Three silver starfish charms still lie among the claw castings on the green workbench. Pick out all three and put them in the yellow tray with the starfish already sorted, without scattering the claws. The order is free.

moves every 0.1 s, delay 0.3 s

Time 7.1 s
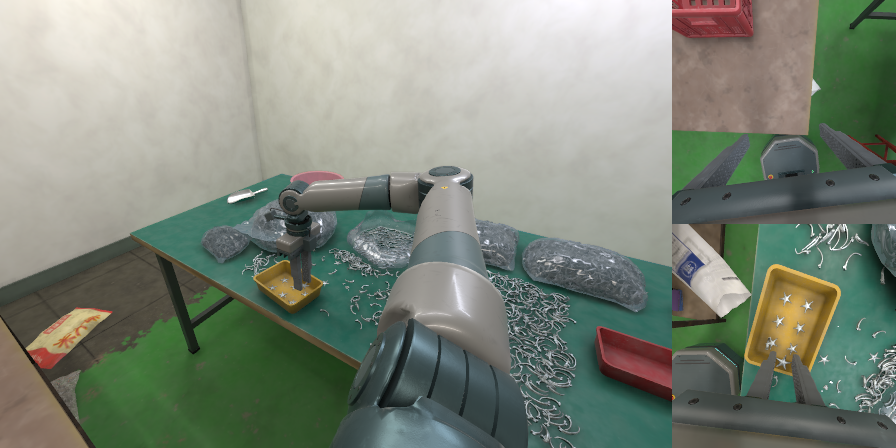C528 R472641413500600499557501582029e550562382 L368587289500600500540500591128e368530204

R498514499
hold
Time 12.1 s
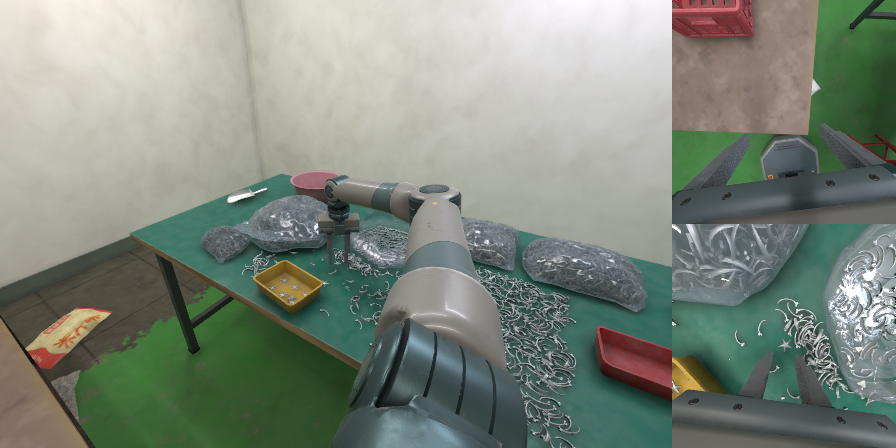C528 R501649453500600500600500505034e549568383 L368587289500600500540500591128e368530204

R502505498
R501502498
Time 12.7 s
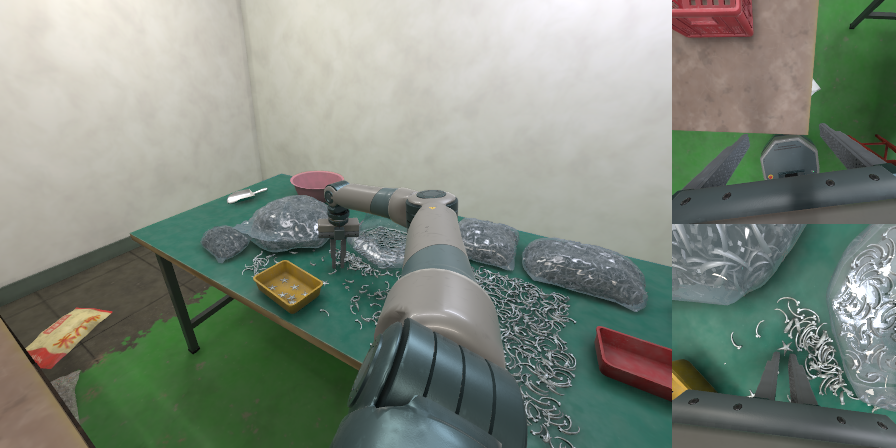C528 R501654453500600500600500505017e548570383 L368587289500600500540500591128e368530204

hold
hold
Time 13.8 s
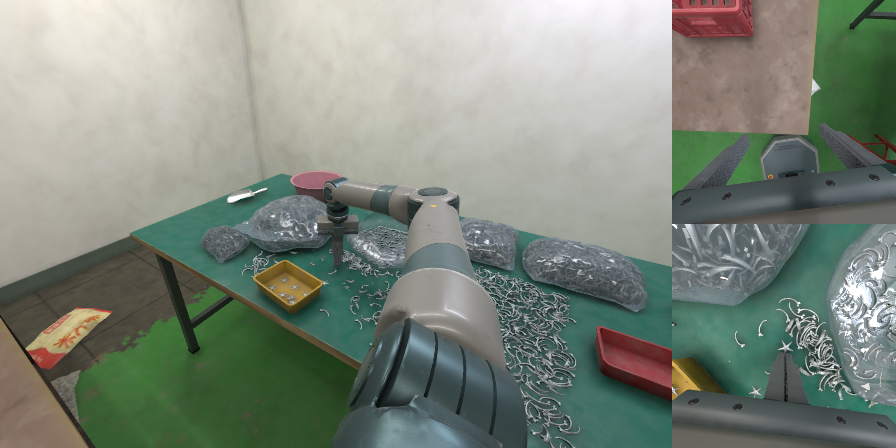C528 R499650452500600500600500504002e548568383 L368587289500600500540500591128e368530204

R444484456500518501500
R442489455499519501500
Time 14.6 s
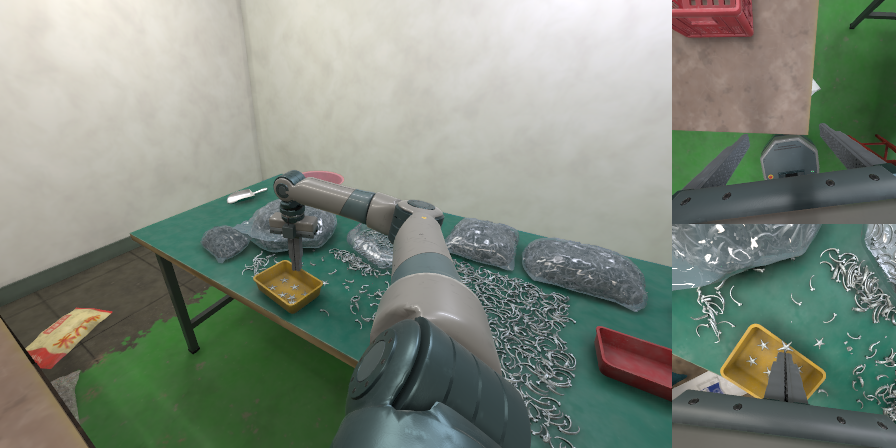C528 R466639428500600500596500472002e539578384 L368587289500600500540500591128e368530204

R498524496
R500514498
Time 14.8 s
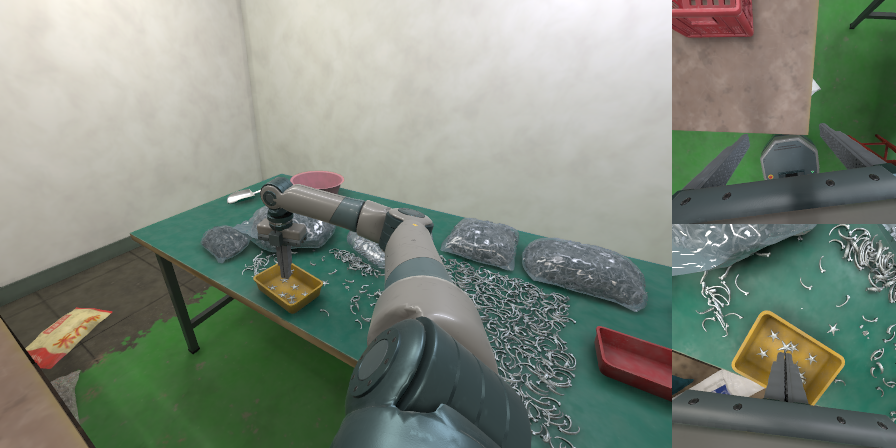C528 R459642423501600500594500466002e535583384 L368587289500600500540500591128e368530204

hold
hold
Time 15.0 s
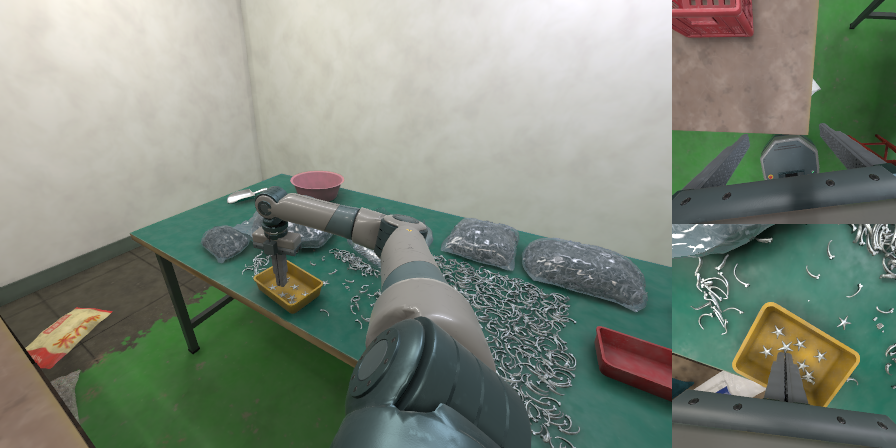C528 R457648422501600500593499464002e533586384 L369587289500600500540500591128e368530204

hold
hold
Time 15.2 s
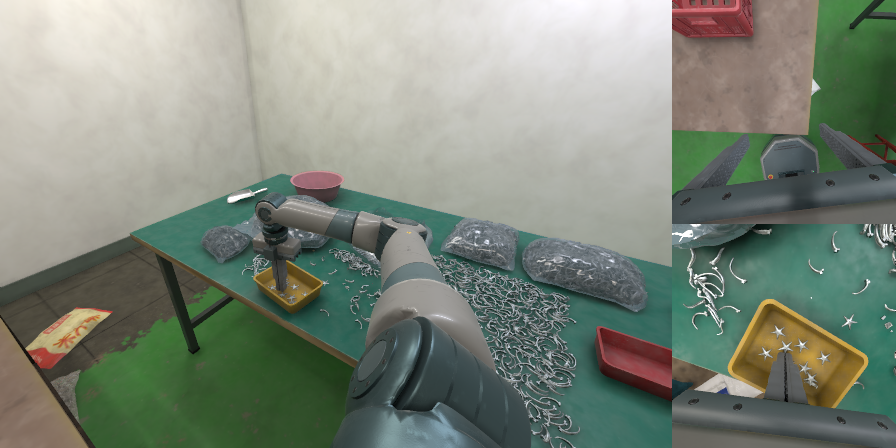C528 R457651421500600500593500464002e533587384 L369587289500600500540500591128e368530204

hold
hold
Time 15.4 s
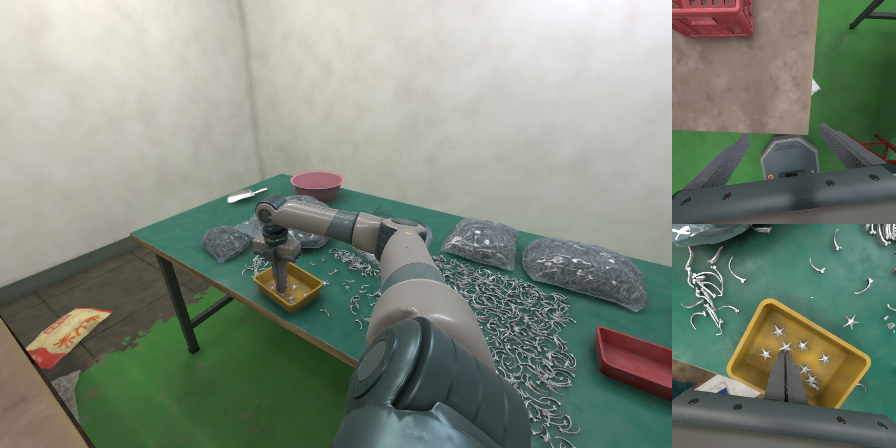C528 R457652422500600500593500464002e533587384 L368587289500600500540500591128e368530204

hold
hold
R501498500500500500511
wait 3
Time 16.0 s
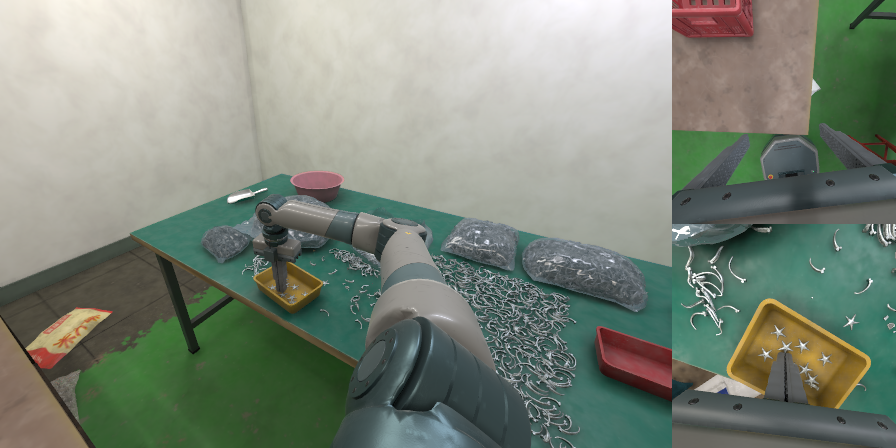C528 R457652422500600500593500464002e533587384 L368587289500600500540500591128e368530204

R501495498
R501488498
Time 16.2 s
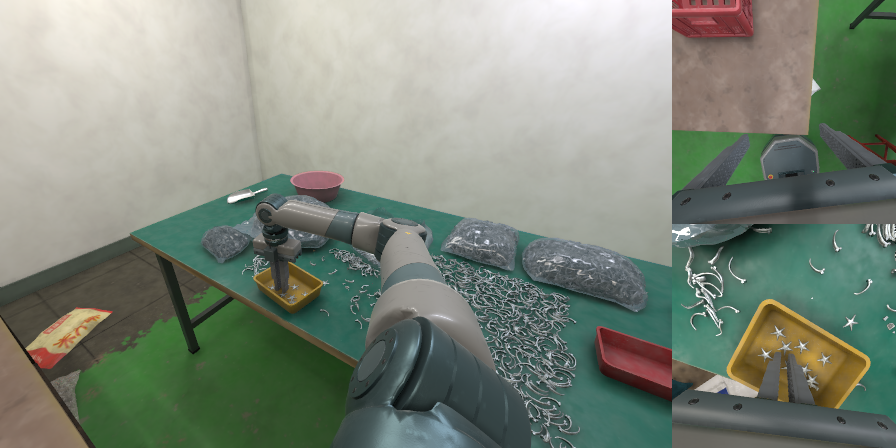C528 R457652422500600500593500464013e533587384 L368587289500600500540500591128e368530204

R505479500501502500500
R513471503501506500500
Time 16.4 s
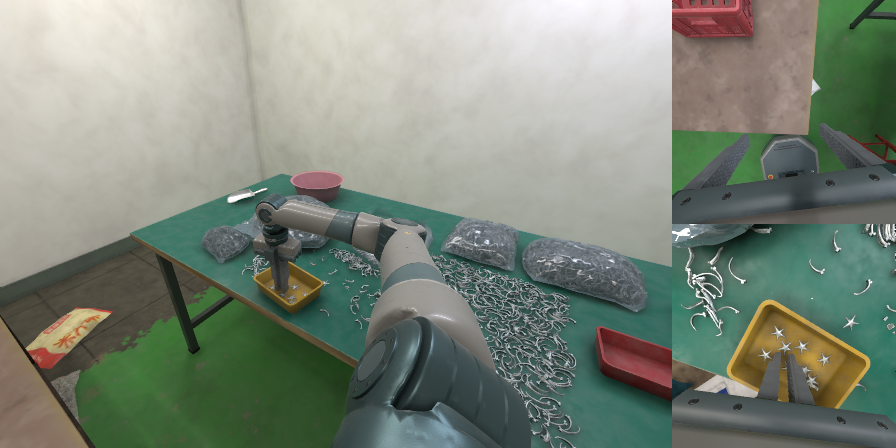C528 R457652422500600500593500464013e533587384 L368587289500600500540500591128e368530204

R523469506500512500500
R533472509500517501500
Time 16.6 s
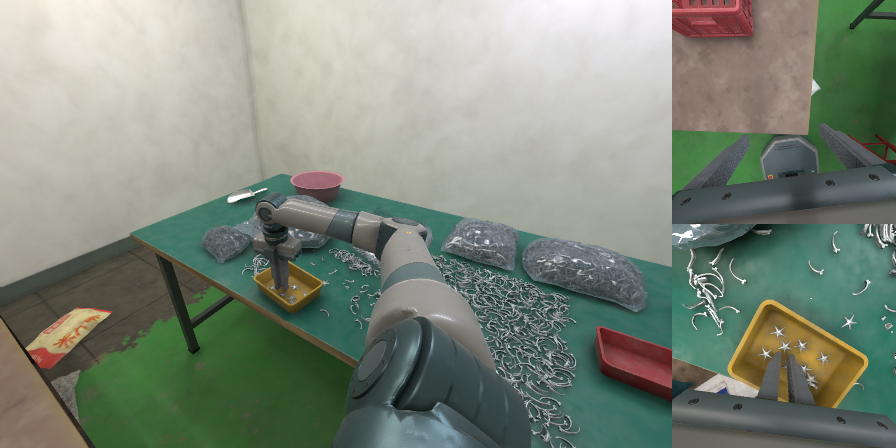C528 R457650422500600500593500464013e533587384 L369587289500600500540500591128e368530204

R539478511500520501529
R542485512500522500500
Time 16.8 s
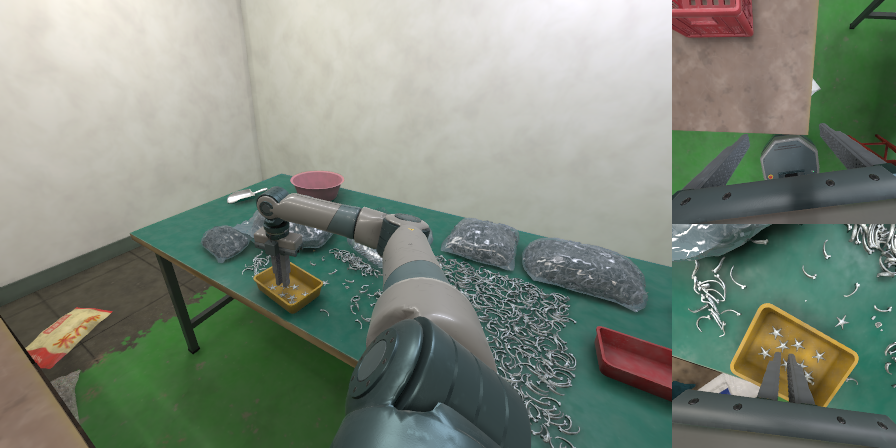C528 R459646422500600500592500461013e535585384 L369587289500600500540500591128e368530204

R542490512500522500500
R542494512500523500500
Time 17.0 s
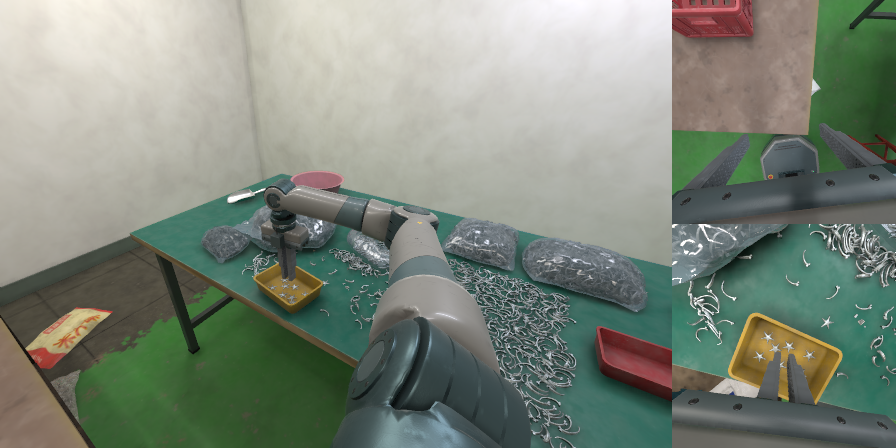C528 R464641424500600500588500452014e539580384 L369587289500600500540500591128e368530204

R542500512500522500500
R541507512500521500500
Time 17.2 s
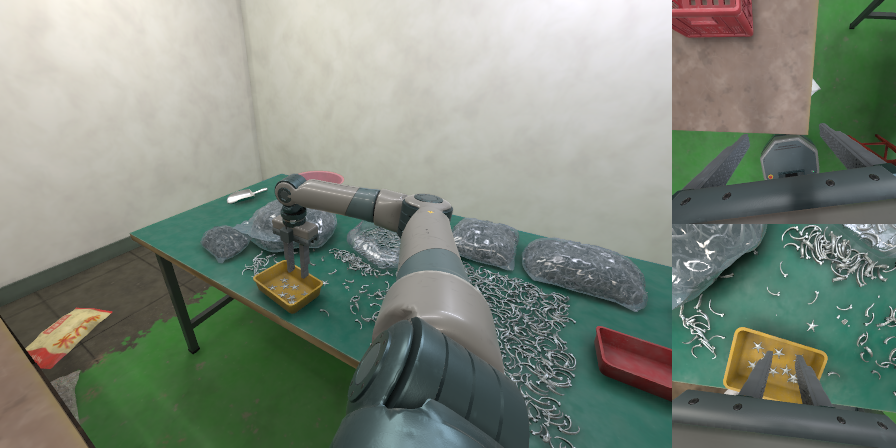C528 R470639426500600501583501444042e544573384 L368587289500600500540500591128e368530204

R535516510500517500500
R525523506500512500500
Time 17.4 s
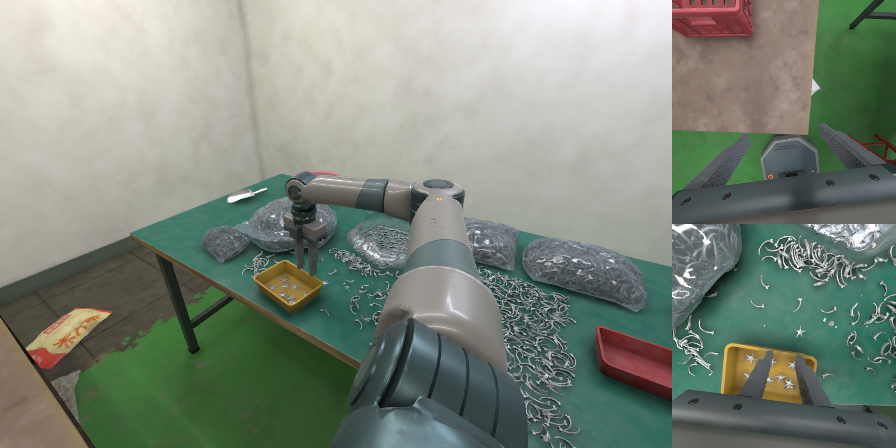C528 R478639428500600500573500431042e549565383 L368587289500600500540500591128e368530204

R514526503
R507522500
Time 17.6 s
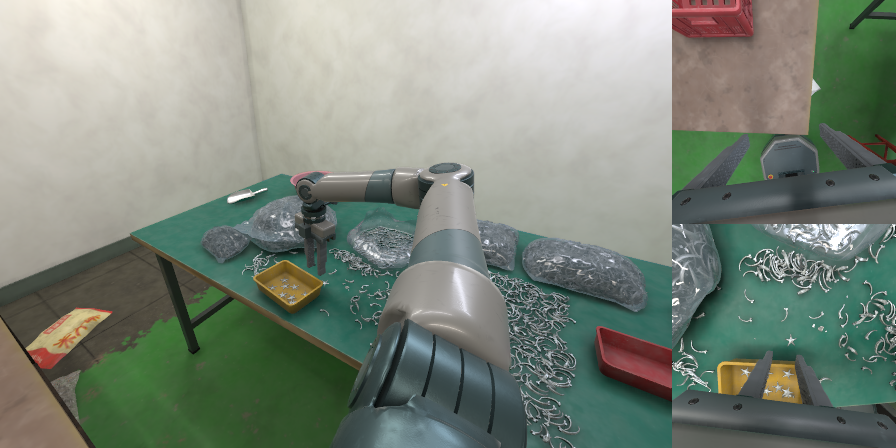C528 R483639430500600500566500425042e552556382 L368587289500600500540500591128e368530204

R503515499
hold
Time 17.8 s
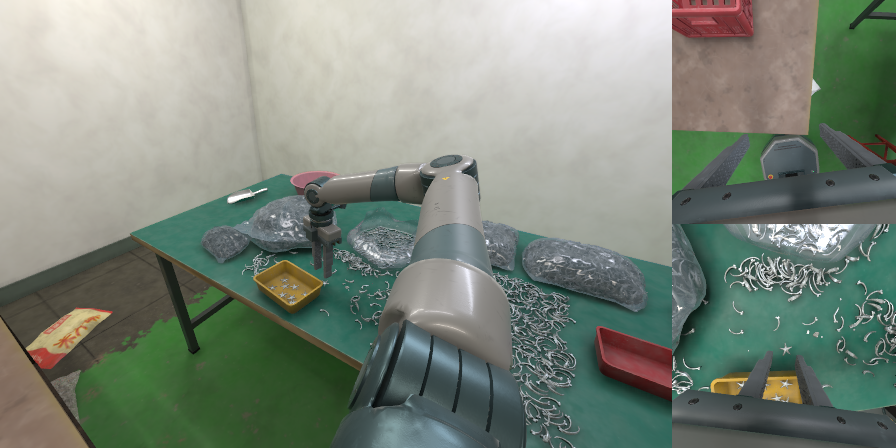C528 R488644431500600500559500419042e553552381 L368587289500600500540500591128e368530204

hold
hold
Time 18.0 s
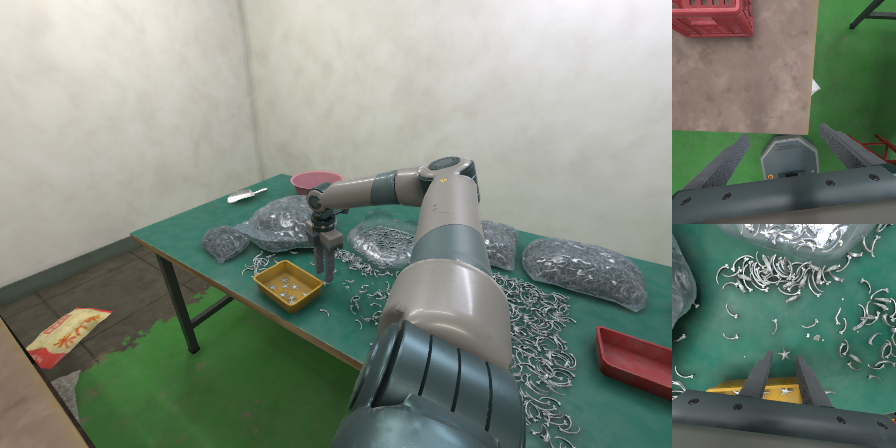C528 R489648431500600500558500418042e553553381 L368587289500600500540500591128e368530204

hold
hold
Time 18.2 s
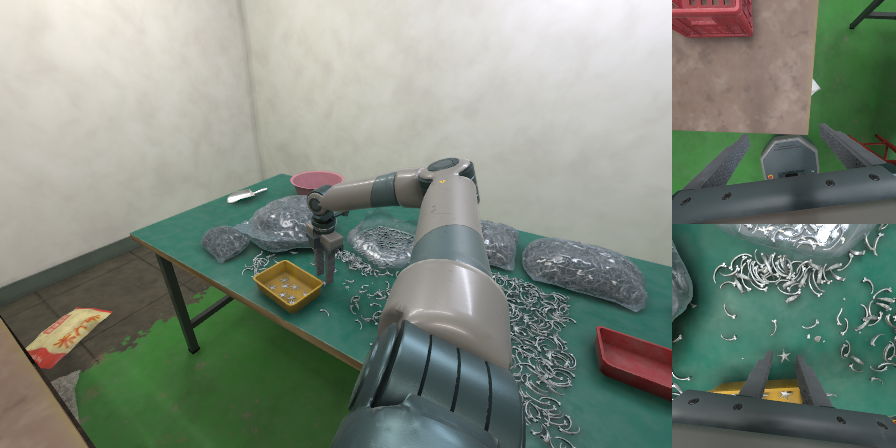C528 R490649431500600500558500418042e553554381 L368587289500600500540500591128e368530204

R500499499
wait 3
R500502499
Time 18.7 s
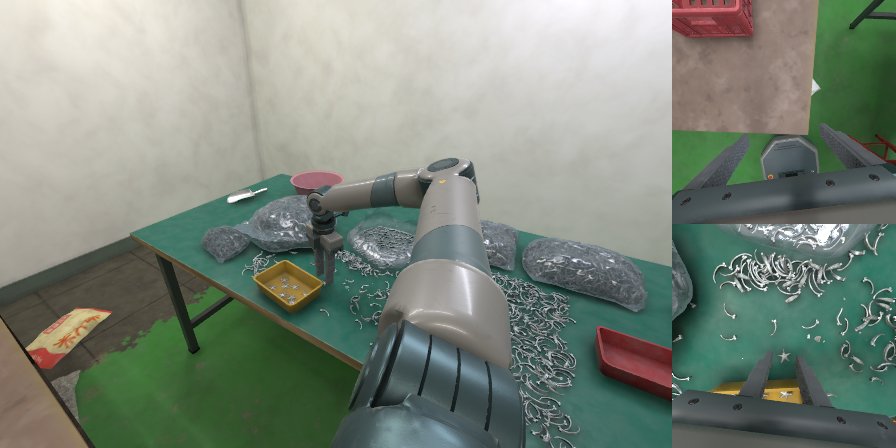C528 R490649431500600500558500418042e553554381 L368587289500600500540500591128e368530204

R500505498500501500500
R500509498
R501510499
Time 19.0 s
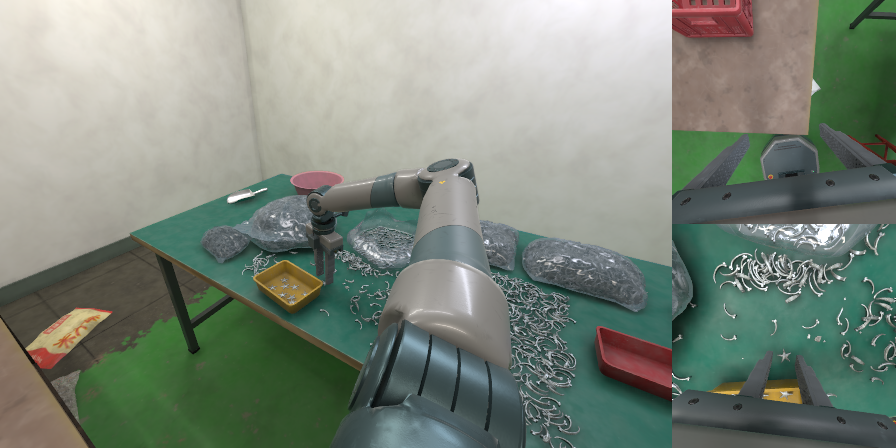C528 R489650431500600500558500418042e553554381 L368587289500600500540500591128e368530204

R501508499
R501505499
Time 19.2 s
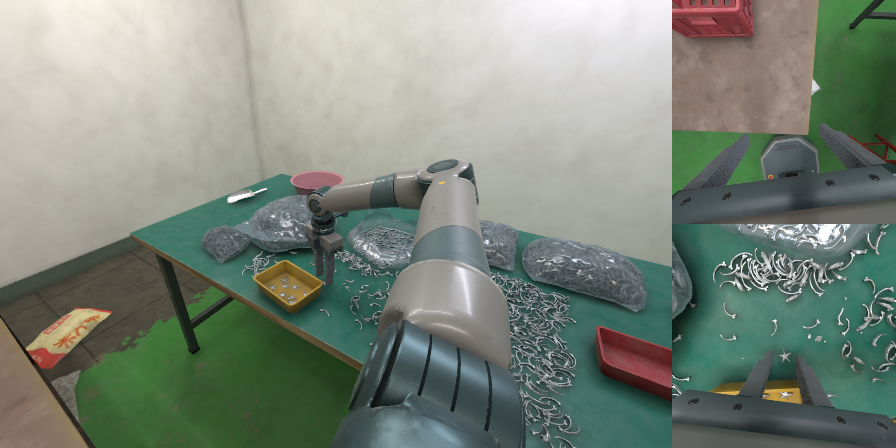C528 R489650432500600500558500418042e553555381 L368587289500600500540500591128e368530204

R501502499
hold
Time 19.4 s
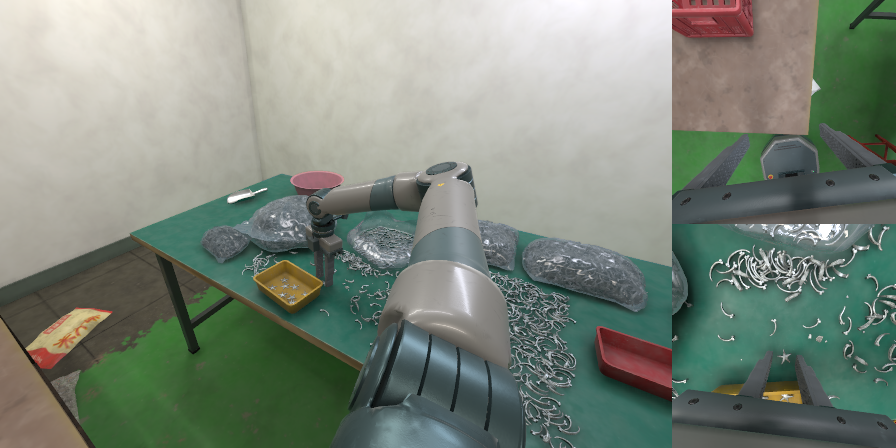C528 R489652431500600500557500418042e552556381 L368587289500600500540500591128e368530204

hold
R501499498500500501481
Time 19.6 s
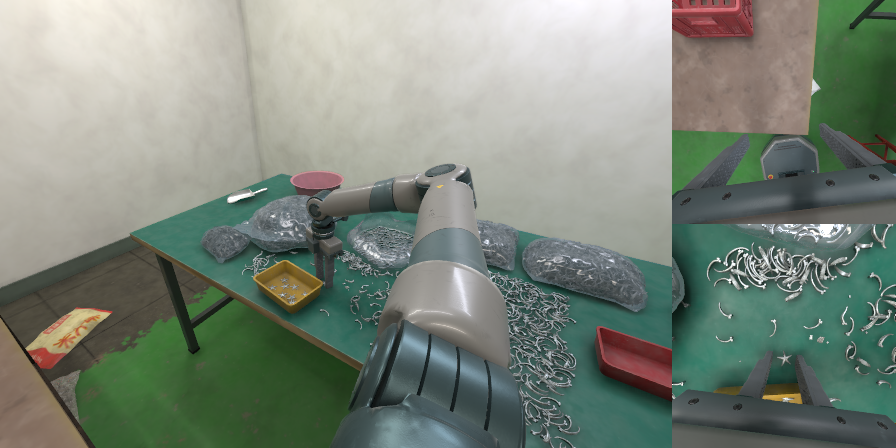C528 R489653431500600500557500418042e552557381 L368587289500600500540500591128e368530204

hold
hold
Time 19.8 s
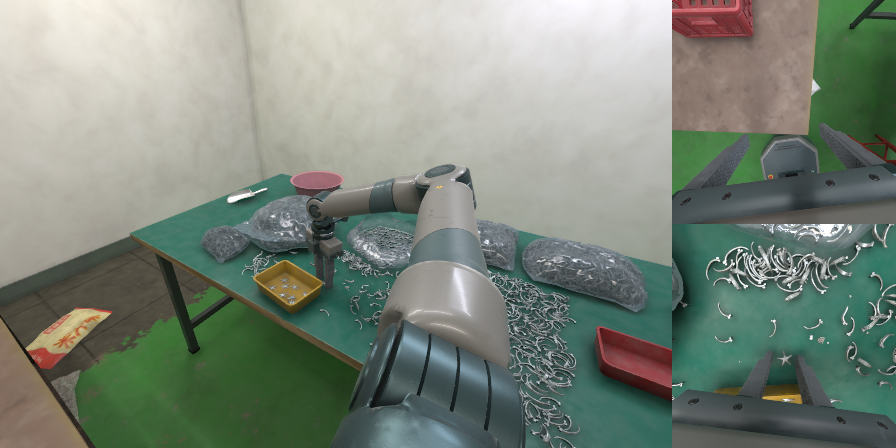C528 R489654432500600500557500418042e552557381 L368587289500600500540500591128e368530204

hold
hold
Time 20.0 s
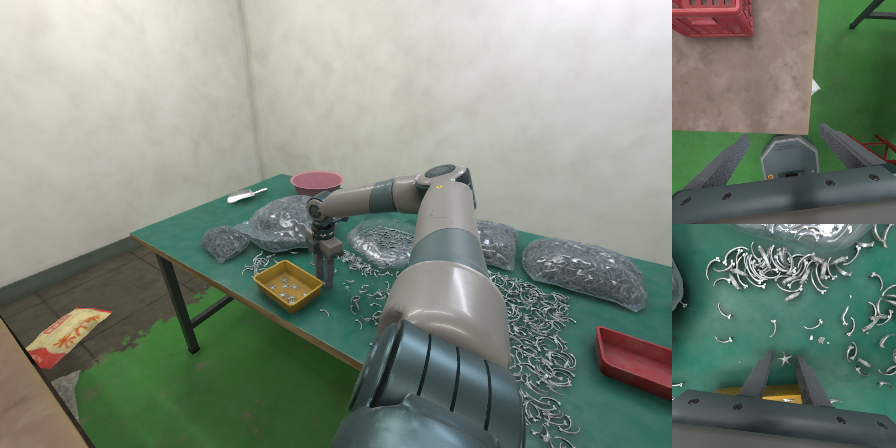C528 R489654432500600500557500418031e552557381 L368587289500600500540500591128e368530204

hold
R501492499
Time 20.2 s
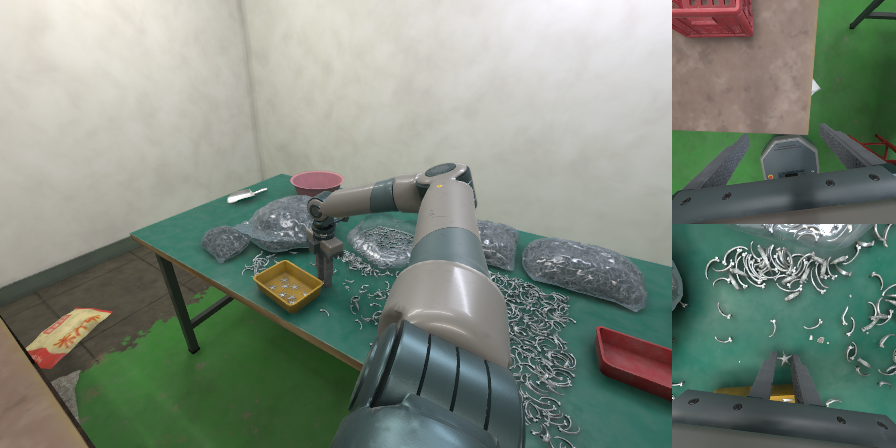C528 R489654431500600500557500418026e552556381 L368587289500600500540500591128e368530204

R500484499
R498470498500499500500
R494460495500498500500
R485457489500497500500
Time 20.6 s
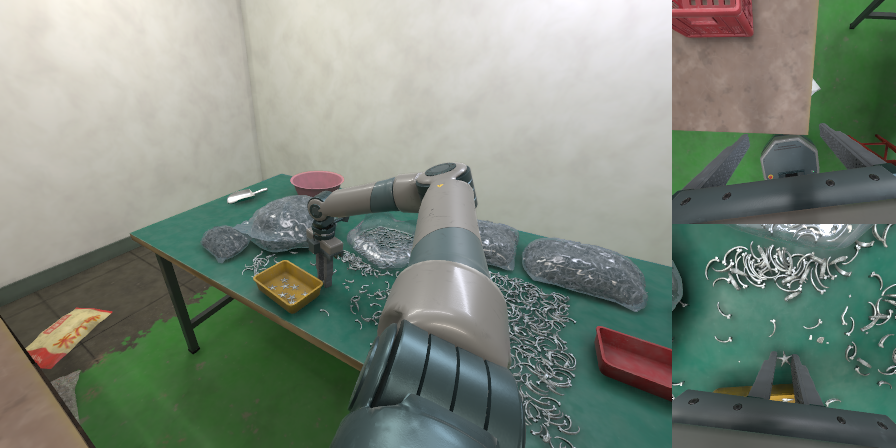C528 R489653431500600500557500418026e552556381 L368587289500600500540500591128e368530204

R476462484500496500500
R465476477500495500500
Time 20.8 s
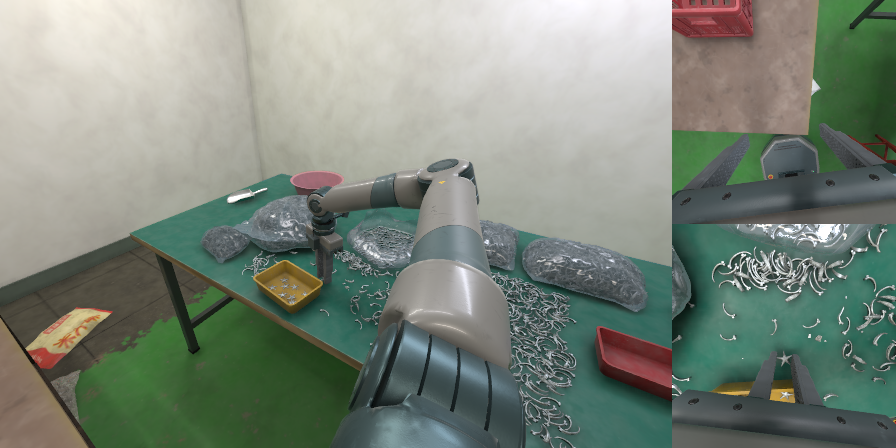C528 R489649431499600500558500418026e553554381 L368587289500600500540500591128e368530204

R458491474500494500500
R459509475500495500500
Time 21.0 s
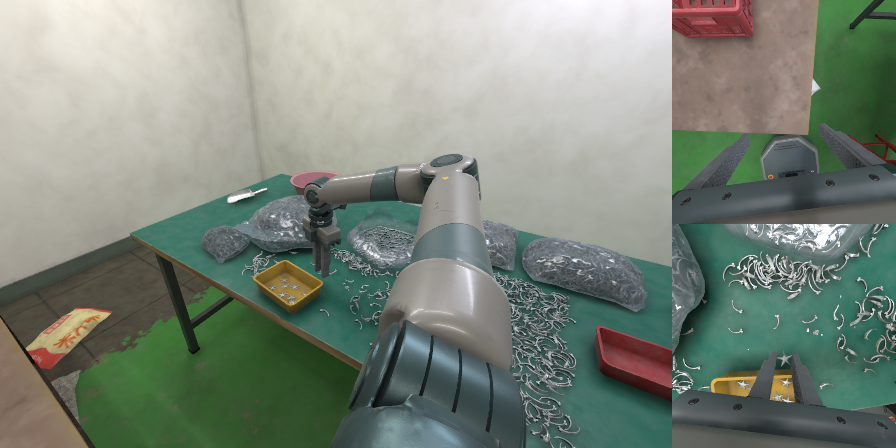C528 R486642430499600500559500419026e553552381 L368587289500600500540500591128e368530204

R467523479500496500500
R479531486500497500500
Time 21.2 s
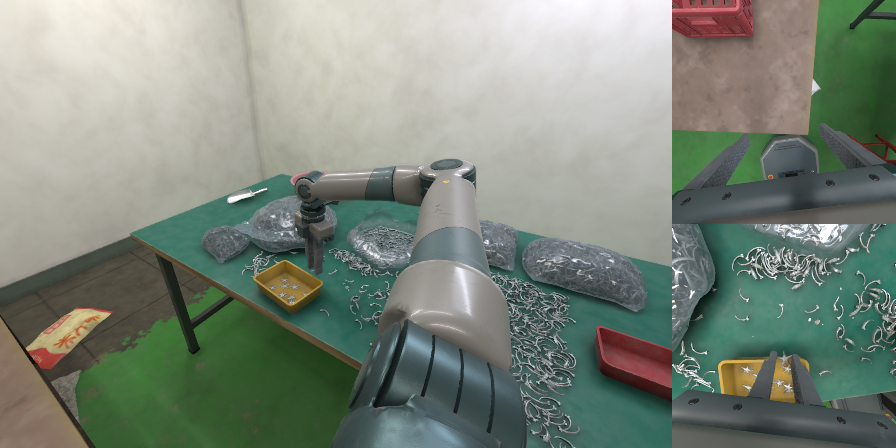C528 R480638427500600500561500421026e553554381 L368587289500600500540500591128e368530205

R489532491
R496527496
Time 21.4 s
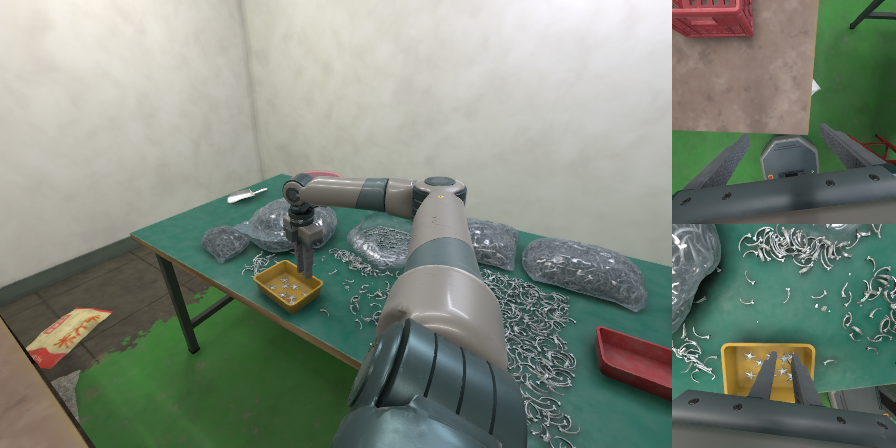C528 R473639423500600500564500423026e550563382 L368587289500600500540500591128e368530204

R499520498
R500511499
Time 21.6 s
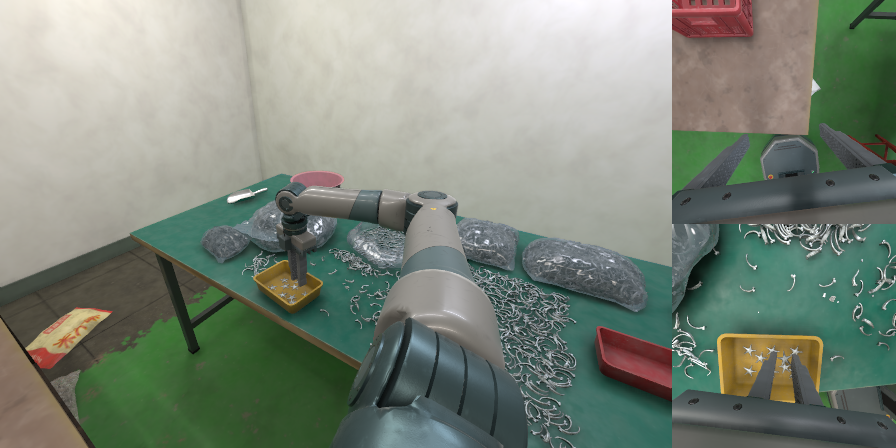C528 R470645420500600500565500424026e547571383 L368587289500600500540500591128e368530204

hold
hold
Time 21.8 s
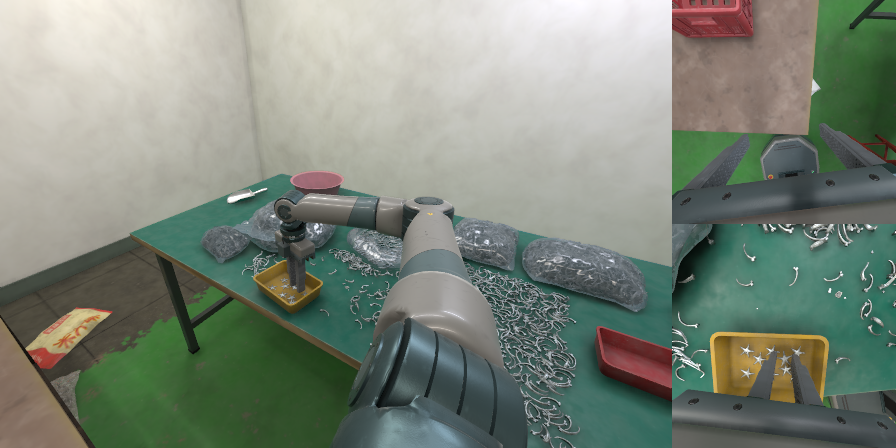C528 R469650420500600500565500424026e546574383 L368587289500600500540500591128e368530204

hold
R501498499501500500510
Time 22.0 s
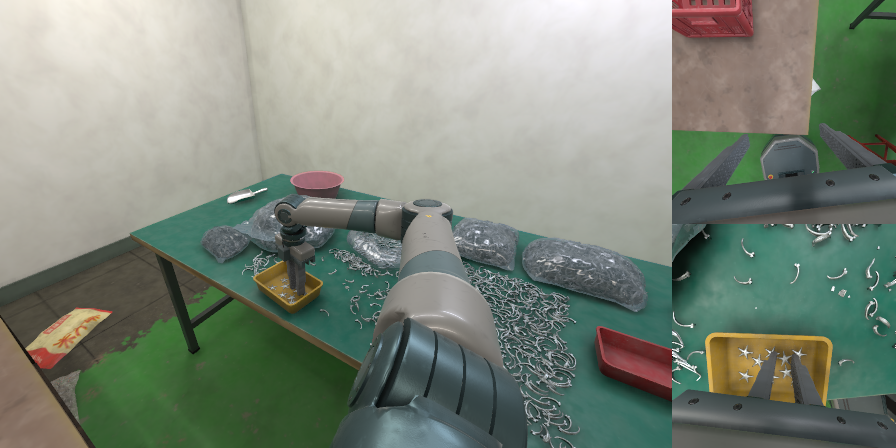C528 R469652420500600500565500424026e546576383 L368587289500600500540500591128e368530204

R501498499500500500508
hold
R501499499500500500500
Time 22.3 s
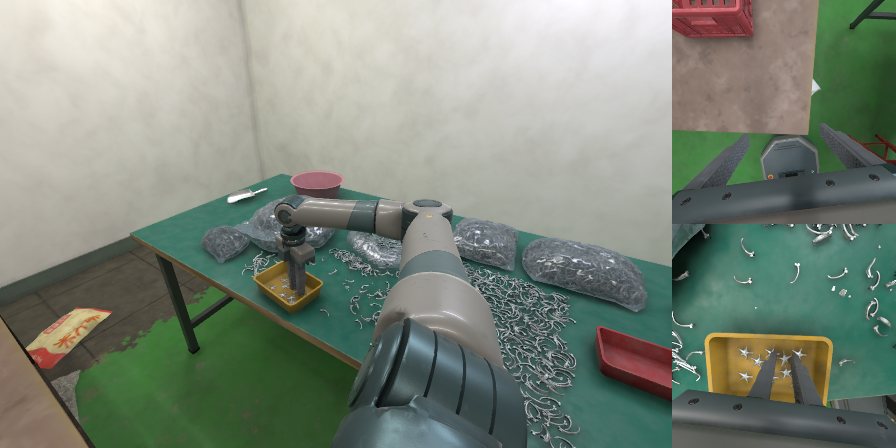C528 R469652420500600500565500424026e546576383 L368587289500600500540500591128e368530204

R501498498
R501491498
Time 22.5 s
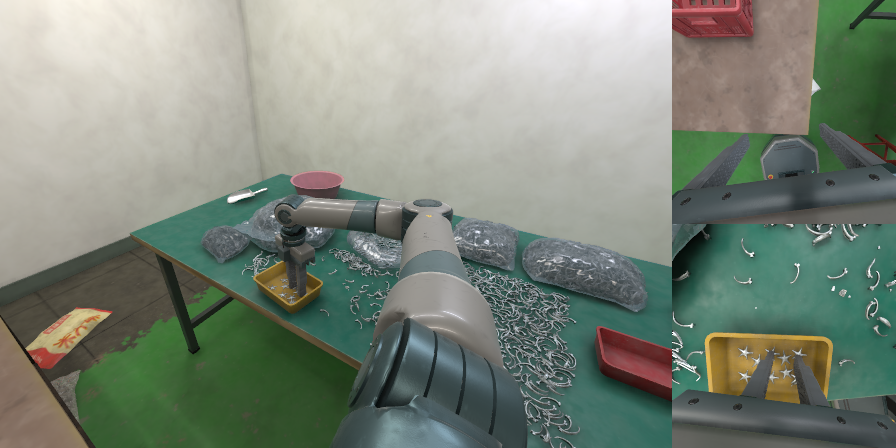C528 R469652420500600500565500424036e546576383 L368587289500600500540500591128e368530204

R501481499
R500466499
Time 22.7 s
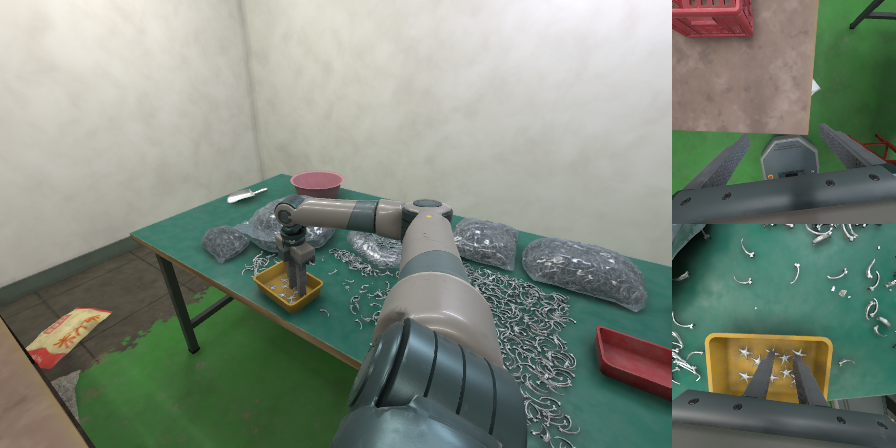C528 R469652420500600500565500424034e546576383 L368587289500600500540500591128e368530204

R501452497
R502442492
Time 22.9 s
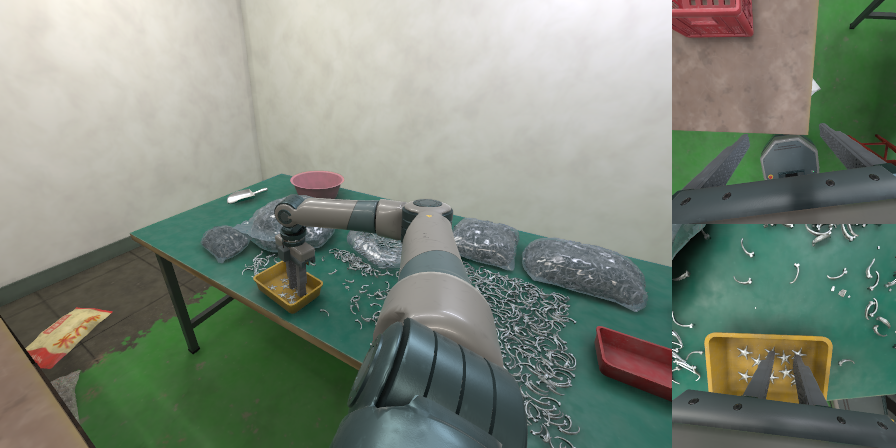C528 R469652420500600500565500424034e546575383 L368587289500600500540500591128e368530204

R504437486500500500540
R506444475500500500540
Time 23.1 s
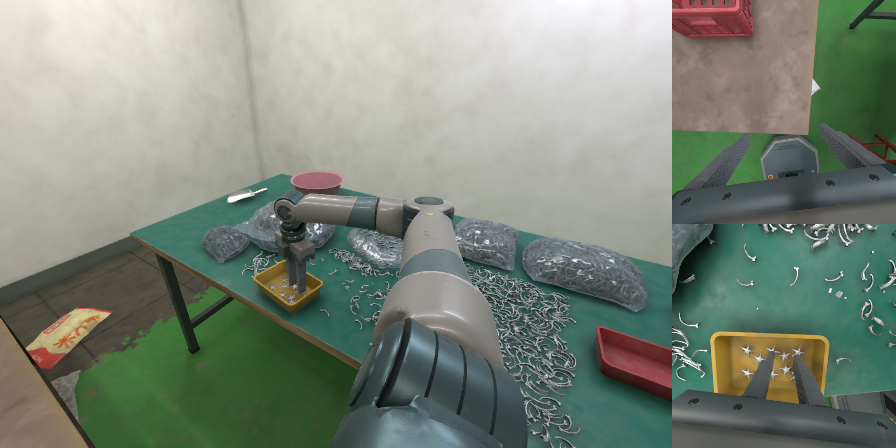C528 R469647420500600500565500424034e546574383 L368587289500600500540500591128e368530204

R508454466500500500540
R508469466500500500540
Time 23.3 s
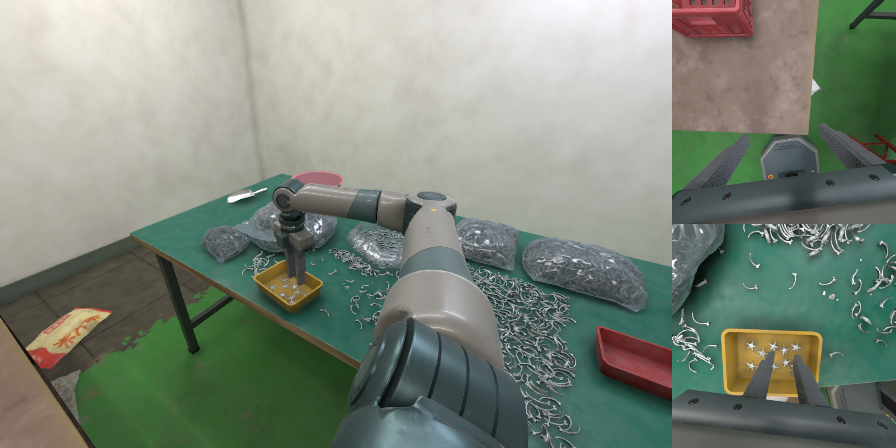C528 R469639419500600500565500424034e547571383 L368587289500600500540500591128e368530204

R507480471500500500537
R505490482499500500500
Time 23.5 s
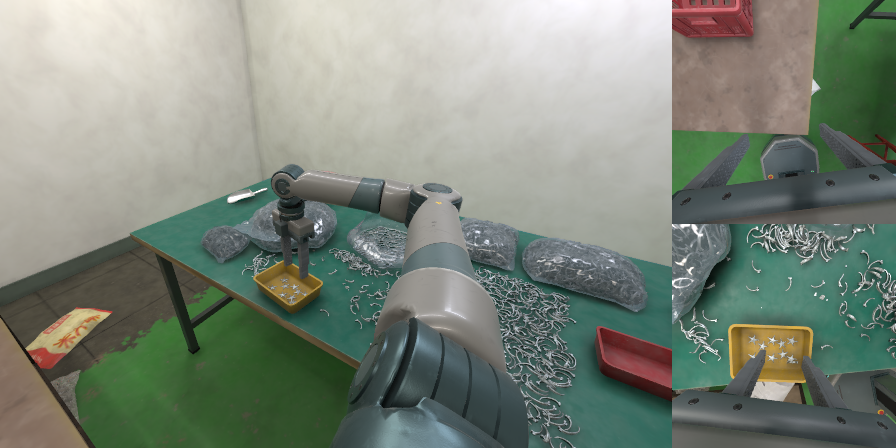C528 R469631418500600500565500424066e548566383 L368587289500600500540500591128e368530204

hold
hold
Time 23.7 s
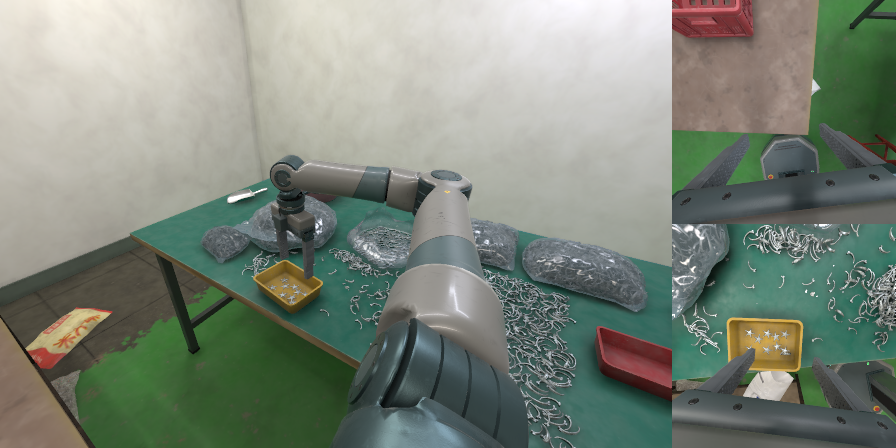C528 R471622411500600501565501424115e551558382 L368587289500600500540500591128e368530204

R501499498
hold
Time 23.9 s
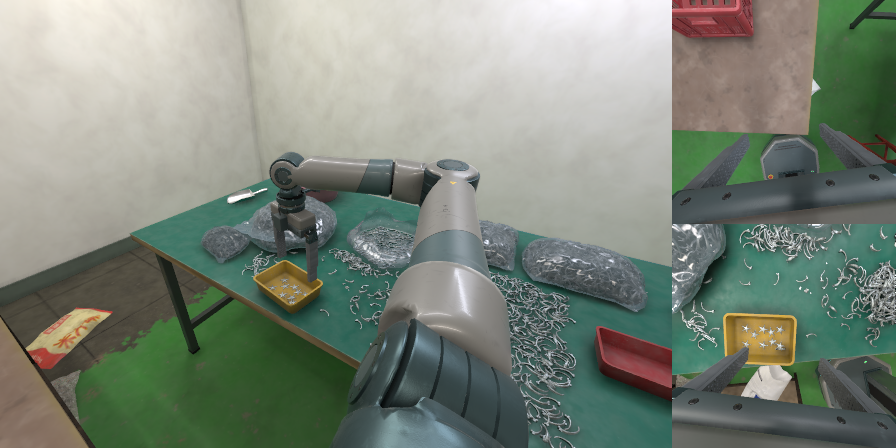C528 R471620407500600501565501424128e553554381 L368587289500600500540500591128e368530205

hold
hold
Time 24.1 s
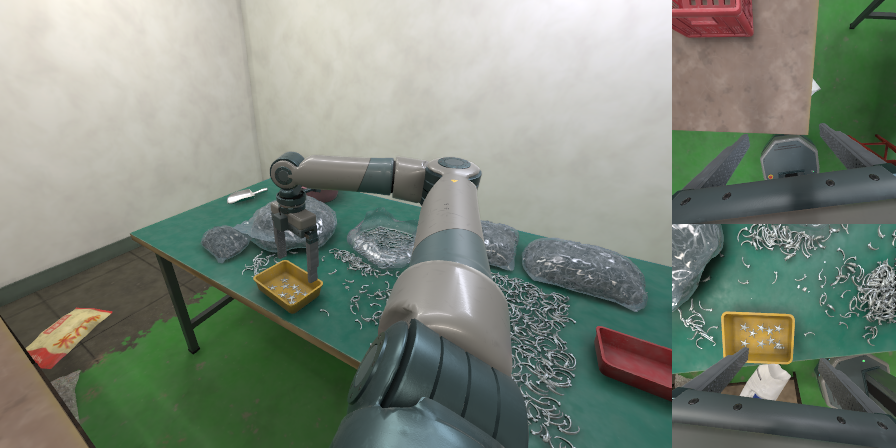C528 R472620407500600500565500424128e553553381 L368587289500600500540500591128e368530205

hold
hold
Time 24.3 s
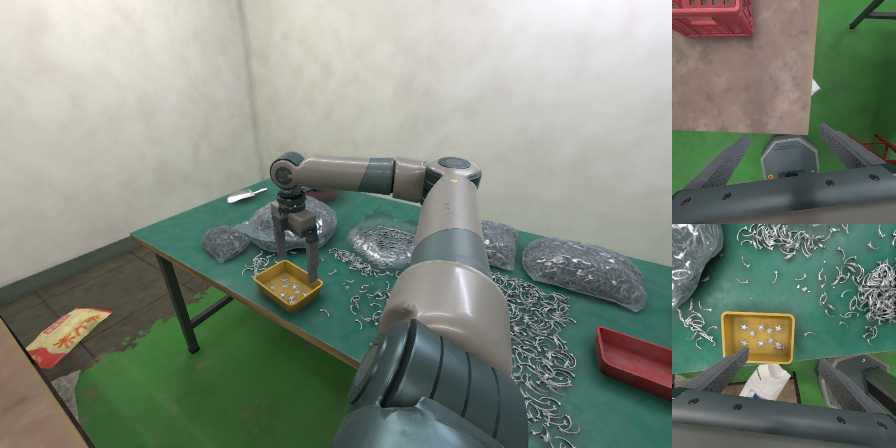C528 R472620406500600500565500424128e553553381 L368587289500600500540500591128e368530204

hold
hold
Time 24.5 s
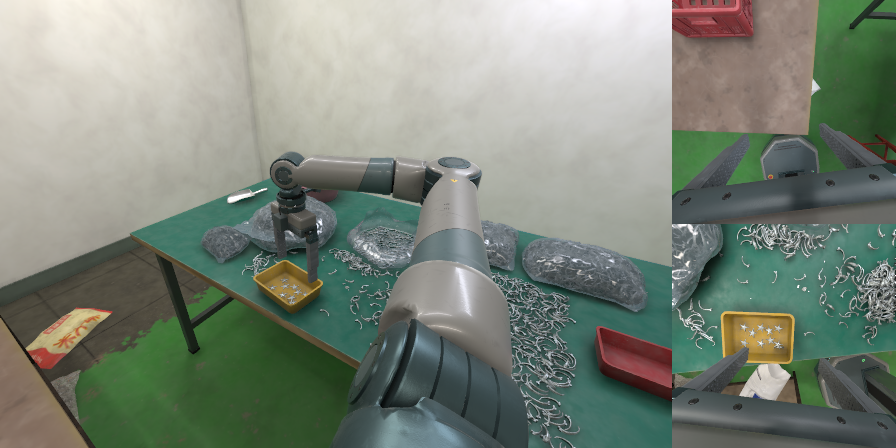C528 R472620406500600500565500424128e553553381 L368587289500600500540500591128e368530205

hold
hold
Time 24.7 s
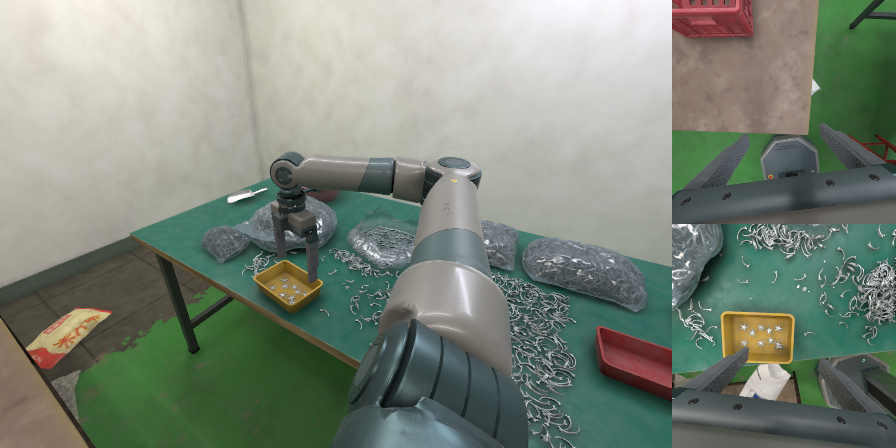C528 R472620406500600500565500424128e553553381 L368587289500600500540500591128e368530204

hold
hold
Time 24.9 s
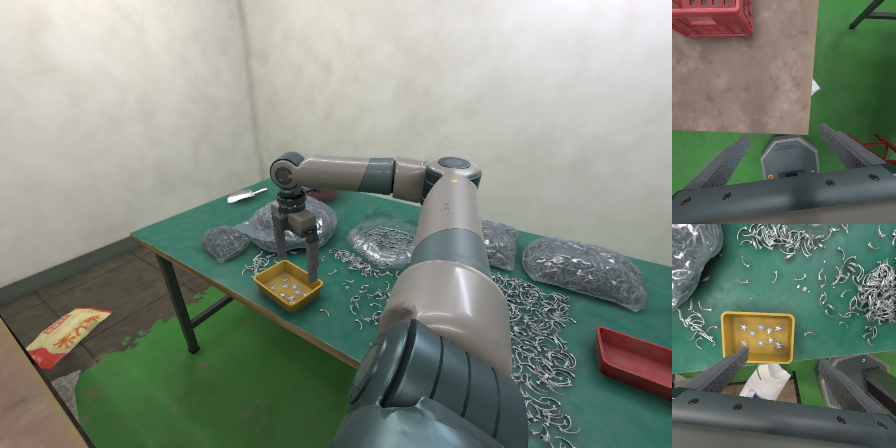C528 R472620406500600500565500424128e553553381 L368587289500600500540500591128e368530204

done
